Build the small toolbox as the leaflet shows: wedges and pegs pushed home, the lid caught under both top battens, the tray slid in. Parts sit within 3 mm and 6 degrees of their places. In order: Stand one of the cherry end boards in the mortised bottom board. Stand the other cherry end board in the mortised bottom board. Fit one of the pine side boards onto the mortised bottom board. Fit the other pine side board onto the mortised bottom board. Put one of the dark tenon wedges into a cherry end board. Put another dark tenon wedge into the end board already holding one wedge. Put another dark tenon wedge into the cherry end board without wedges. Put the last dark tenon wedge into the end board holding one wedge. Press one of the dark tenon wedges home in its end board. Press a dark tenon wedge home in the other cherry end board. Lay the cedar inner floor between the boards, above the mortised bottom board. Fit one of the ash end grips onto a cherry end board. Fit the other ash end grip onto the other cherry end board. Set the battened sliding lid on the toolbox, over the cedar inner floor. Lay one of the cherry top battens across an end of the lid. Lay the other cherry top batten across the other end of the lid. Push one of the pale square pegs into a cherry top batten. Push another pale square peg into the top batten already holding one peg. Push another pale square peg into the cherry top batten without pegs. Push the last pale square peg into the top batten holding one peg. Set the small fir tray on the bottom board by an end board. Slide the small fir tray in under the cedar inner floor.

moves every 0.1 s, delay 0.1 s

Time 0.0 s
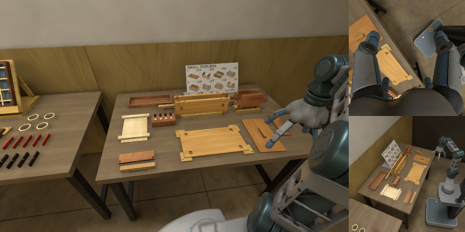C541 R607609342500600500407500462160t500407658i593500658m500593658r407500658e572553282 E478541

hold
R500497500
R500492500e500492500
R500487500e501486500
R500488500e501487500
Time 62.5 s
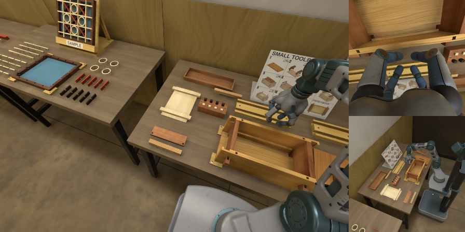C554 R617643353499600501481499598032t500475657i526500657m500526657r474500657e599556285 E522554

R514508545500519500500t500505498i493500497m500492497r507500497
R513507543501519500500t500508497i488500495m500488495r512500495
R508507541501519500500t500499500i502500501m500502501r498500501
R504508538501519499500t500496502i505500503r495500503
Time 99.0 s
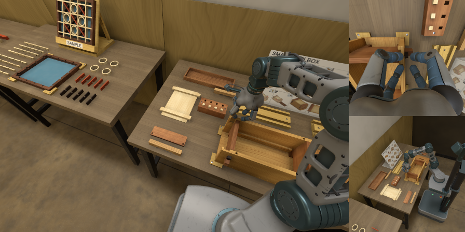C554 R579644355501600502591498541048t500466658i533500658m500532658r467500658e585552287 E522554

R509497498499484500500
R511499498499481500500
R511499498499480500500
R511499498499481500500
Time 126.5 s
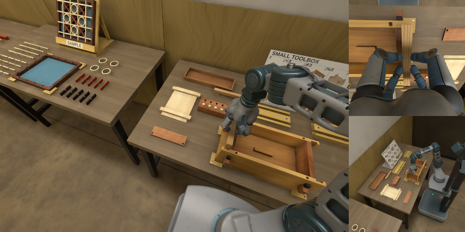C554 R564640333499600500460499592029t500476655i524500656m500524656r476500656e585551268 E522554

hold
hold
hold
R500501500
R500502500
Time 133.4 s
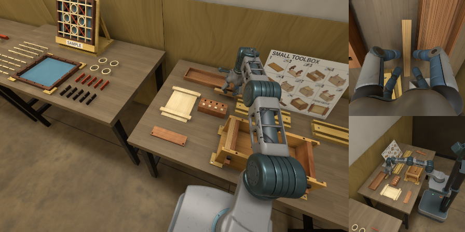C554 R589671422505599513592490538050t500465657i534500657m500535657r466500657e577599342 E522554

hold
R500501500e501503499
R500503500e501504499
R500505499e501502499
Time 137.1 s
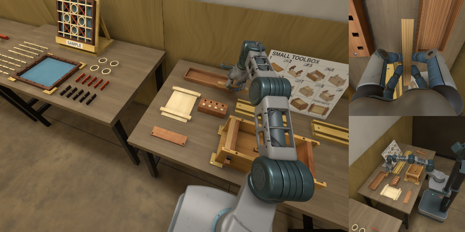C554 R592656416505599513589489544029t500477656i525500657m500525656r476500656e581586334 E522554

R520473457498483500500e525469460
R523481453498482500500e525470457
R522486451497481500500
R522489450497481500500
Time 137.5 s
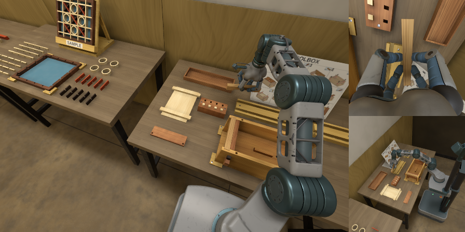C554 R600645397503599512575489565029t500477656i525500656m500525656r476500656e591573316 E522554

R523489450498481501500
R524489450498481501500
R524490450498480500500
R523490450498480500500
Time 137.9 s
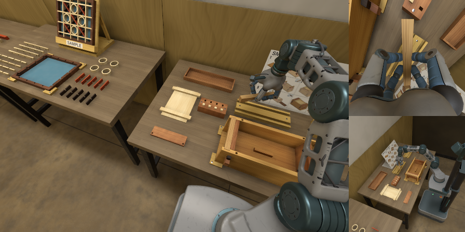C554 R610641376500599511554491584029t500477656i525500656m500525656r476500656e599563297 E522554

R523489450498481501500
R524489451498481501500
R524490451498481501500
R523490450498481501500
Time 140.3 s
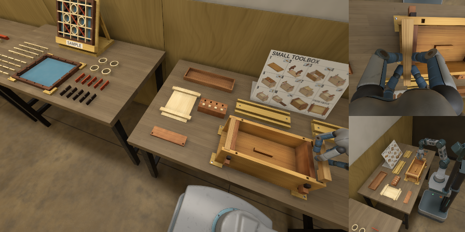C554 R644643303491600503461494592029t500477656i525500656m500525656r476500656e608554248 E522554

R500505500i462499475m502464476r535499477
R500505500i462499475m502464476r535499477
R500505500i462499475m502464476r535499477
R500505500i462499475m502464476r535499477
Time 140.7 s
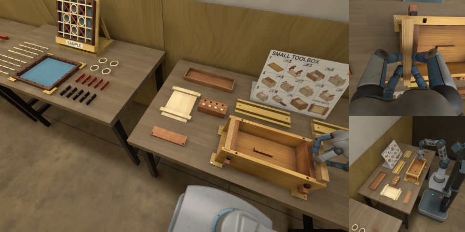C554 R644645303491600503460494592029t500477656i525500656m500525656r476500656e608554248 E522554

R500505500i462499475m502464476r535499477
R500505500i462499475m502464476r535499477
R500505500i462499475m502464476r535499477
R500504500i462499475m502464476r535499477
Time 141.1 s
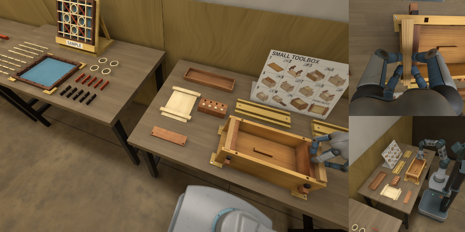C554 R644647303491600503460494592029t500477656i525500656m500525656r476500656e609555249 E522554

R500500500i462499475m502464476r536499477
Ri462499475m502464476r536499477
Ri462499475m502464476r536499477
Ri462499475m502464476r536499477
Ri462499475m502464476r536499477
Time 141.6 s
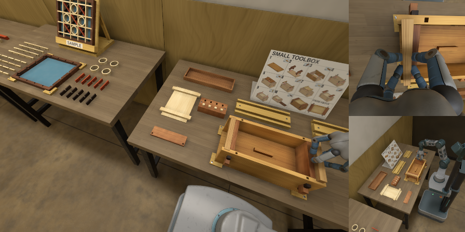C554 R644647303491600503461494592029t500476656i525500656m500525656r476500656e609555249 E522554

Ri462499475m502464476r536499477
Rt500518491i472499484m502473485r526499485
R500499500t500505498i491500497m500492497r508500497
Rt500499500i501500500m500501500r499500500
Rt500497500i503500500m500503500r497500500
Rt500496500i504500500m500504500r496500500
Ri503500499
hold
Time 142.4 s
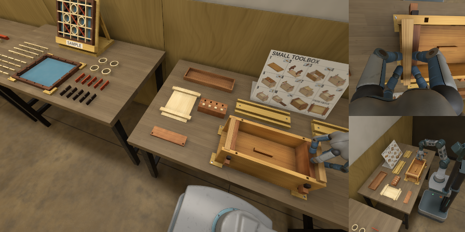C554 R644647303491600503461494592038t500472657i529500657m500529657r472500657e609555248 E522554

Rt500498500i501500500r498500500
Rt500497500i501500500m500501500r498500500
Ri502500501m500502501r497500501
Rt500498501
hold
Rm500501500
R499497500t500495500i506500500m500506500r494500500
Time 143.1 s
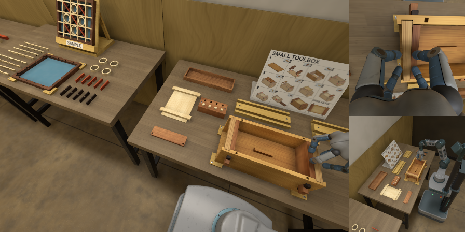C554 R644647303491600503461494592045t500468658i532500657m500532657r468500658e609555248 E522554

R497486502
R492478505500498500500
R477482513501492499500t500498500
R462491522501487499500
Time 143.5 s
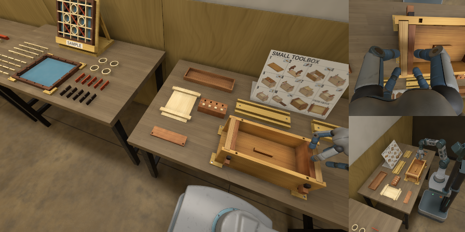C554 R639640306492600503456493590055t500463658i537500657m500537657r463500658e605553248 E522554

R454497527500486499500
R453500528500485499500
R453500527501485499500
R453500526501485499500
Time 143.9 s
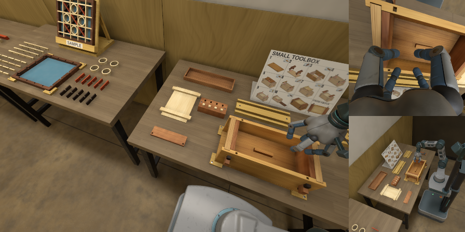C554 R619639318493600502437494578056t500463658i537500657m500537657r463500658e600551252 E522554

R453500527501485500500
R453500527501485500500
R453500527501485499500
R453500527501485499500
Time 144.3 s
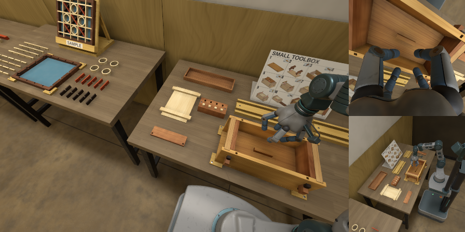C554 R599639329494600502422494562056t500463658i537500657m500537657r463500658e595551260 E522554

R453500527501485499500e489506525
R454500527500486499500e487507526
R454500527500486499500e486506527
R453500527501485500500e485506529
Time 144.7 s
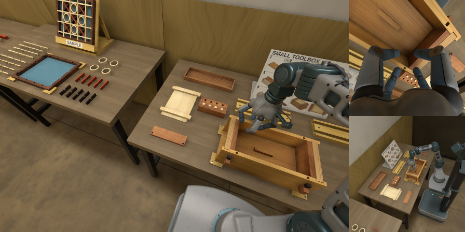C554 R579639341496600501410496543056t500463658i537500657m500537657r463500658e590553271 E522554

R453501527501485500500e483509530
R453500527501485499500
R453500526501485499500
R454501527501485499500
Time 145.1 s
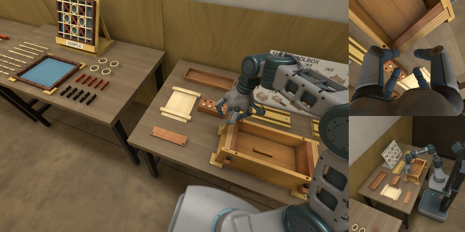C554 R556639354497600501402497519056t500463658i537500657m500537657r463500658e581557285 E522554

R454501527500485499500
R453500527500486500500
R453500527501486500500
R454500526501485499500
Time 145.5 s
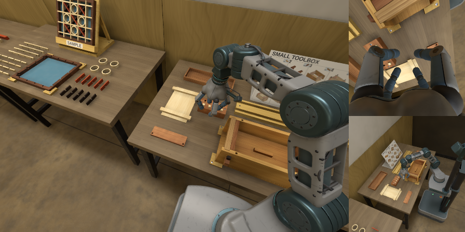C554 R536640365498600500400498497056t500463658i537500657m500537657r463500658e570562299 E522554

R454502526501485499500
R455506526500486499500
R457511525500487500500e469521530
R460516523501487500500e469522527
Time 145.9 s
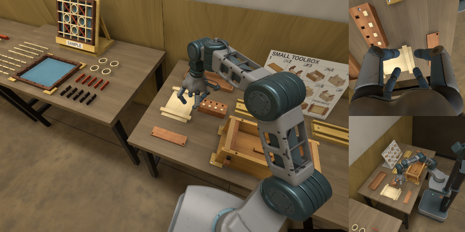C554 R519642375499600499402499478056t500463658i537500657m500537657r463500658e556570314 E522554

R466523520501489500500e472523524
R471529517501491500500
R478535513501493500500
R484538509501495500500
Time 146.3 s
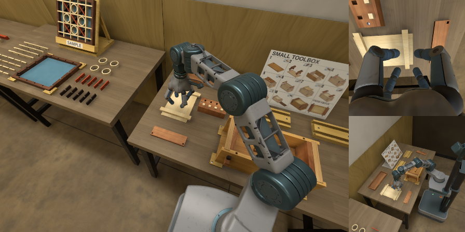C554 R506654382500600499407499464056t500463658i537500657m500537657r463500658e545579323 E522554

R491539506501497500500
R495537503
R498530501
R499521500
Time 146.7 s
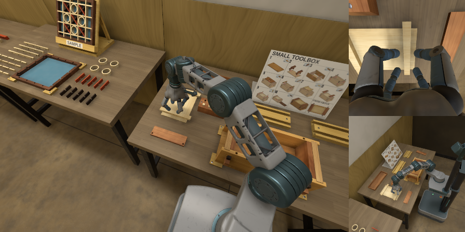C554 R503670384500600500408500462056t500463658i537500657m500537657r463500658e541586326 E522554

R500510500
hold
hold
R500501500500499500500
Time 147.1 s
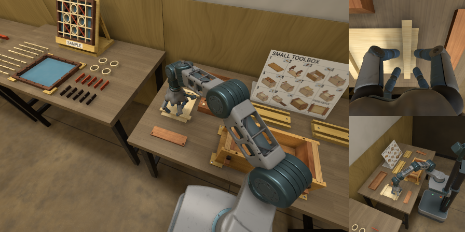C554 R503672384500600500408500462056t500463658i537500657m500537657r463500658e541587326 E522554

R500509500
R500516499t500506500i495500500m500494500r506500500
R501519499t500512500i489500500m500488500r512500500e500510501
R501517499t500512500i489500500m500488500r512500500e501511500
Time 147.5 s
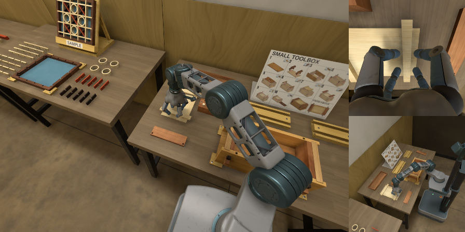C554 R503678384500600500408500461041t500470658i531500657m500530658r469500658e541589327 E522554

R500510500t500506500i490500500m500495500r505500500
Ri500500501
Rt500510495i486500494m500484493r515500493
Rt500519491i473500486m500471485r529500485
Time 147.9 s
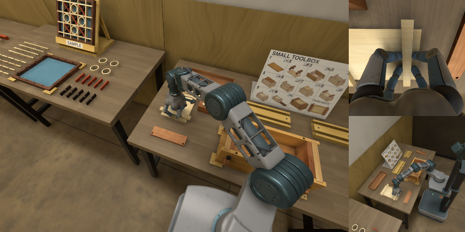C554 R503680384500600500408500461034t500474657i528500657m500527657r473500657e541591327 E522554

Rt500522488i468500481m500466481r533500481
Rr531500482
R501498500i469500482r531500482
R500487500t500521489i467500481m500466480r532500481
R500472500t500522489i467500480m500465479r533500481
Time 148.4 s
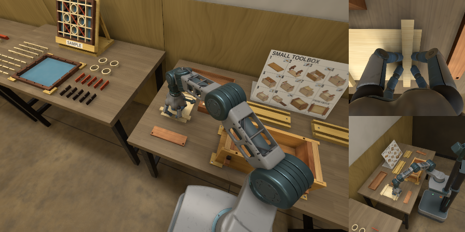C554 R503679384500600500408500461032t500475656i527500657m500526657r475500657e541590327 E522554

R502459498500501500500
R505451496500503500500
R511449493500506500500
R516451489500509499500
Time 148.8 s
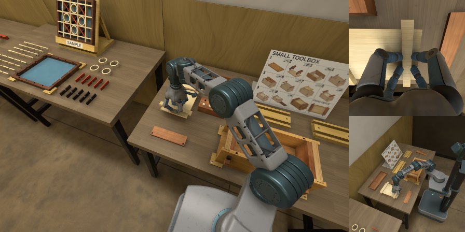C554 R504661383499600499407499464032t500475656i526500657m500526657r475500657e545580323 E522554

R522456484501513499500
R527462480501516500500
R531472477500517500500e527481474
R532481476499518499500
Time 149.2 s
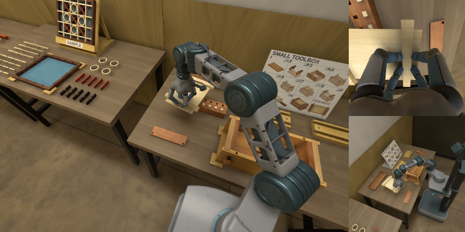C554 R514644376499600500401499483032t500475656i526500657m500526657r475500657e555570313 E522554

R531488476499518499500
R531490477500518500500
R532492477500518500500
R533492476500518499500
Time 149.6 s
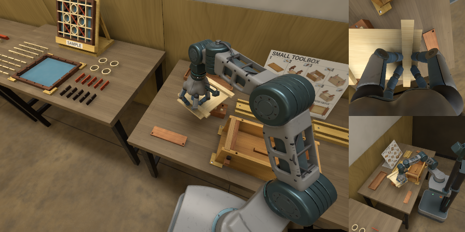C554 R528639365499600500401499510032t500475656i526500656m500526657r475500657e565563302 E522554

R532493476500518499500
R532493477500518499500
R532492477500518499500
R532492477499518500500
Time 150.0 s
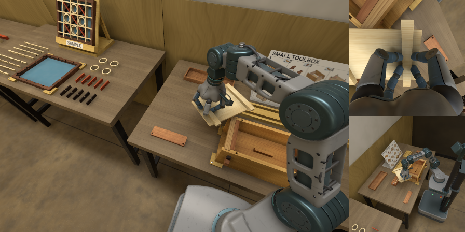C554 R542636355499600501407499537032t500475656i526500656m500526657r475500657e574557289 E522554

R532492476499518500500
R532493476500518499500
R532492477500518499500
R531492477499518499500
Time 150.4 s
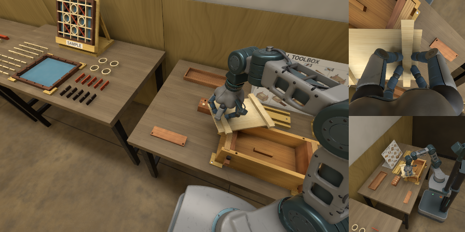C554 R557633344499600501423499564032t500475656i526500656m500526657r475500657e582553277 E522554

R532493477499518499500
R532493477500518499500
R532492476500518499500
R531494477499518499500
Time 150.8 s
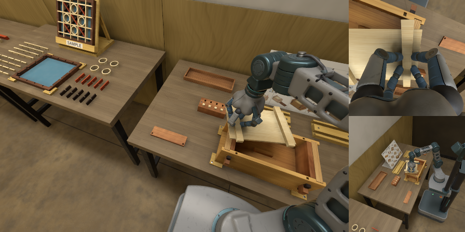C554 R570630335499600501440499580032t500475656i526500656m500526657r475500657e588550264 E522554

R527505480499516500500
R522516484499513500500e504502485
R514519490499508499500
R506517496
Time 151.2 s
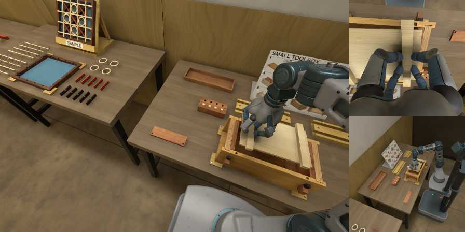C554 R580634327499600500459499591032t500475656i526500656m500526657r474500657e590550258 E522554

R501511500
hold
hold
R499499500500500499500
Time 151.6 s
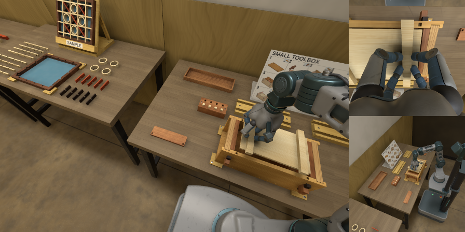C554 R581638326499600500460500592032t500475656i526500656m500526657r474500657e590550258 E522554

hold
R500499500
hold
R500500500500500499500
R500502500501500499500
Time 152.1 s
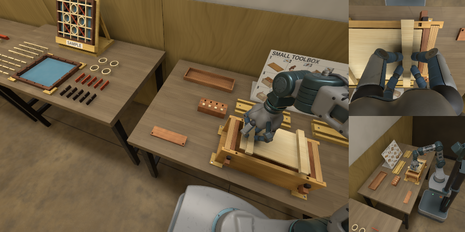C554 R581638327500600500460500592032t500475656i526500656m500526657r474500657e590550258 E522554

R500504499
R501505499
R500505500
R500505500
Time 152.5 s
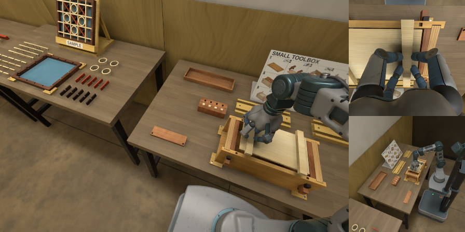C554 R581640326500600501460499592032t500475656i526500656m500526657r474500657e590550258 E522554

R500505500t500521489m500466479
R500505500
R500505500
R500505500
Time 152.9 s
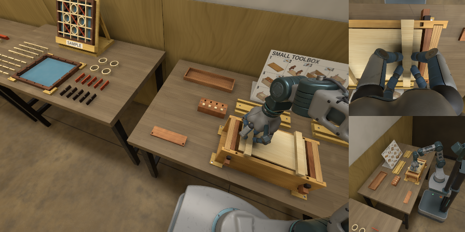C554 R581642326500600501460499592032t500475656i526500656m500526657r474500657e589550259 E522554

R500505500i467501479r534501479
R500505500
R500504500
R500504500i466501479m500465479
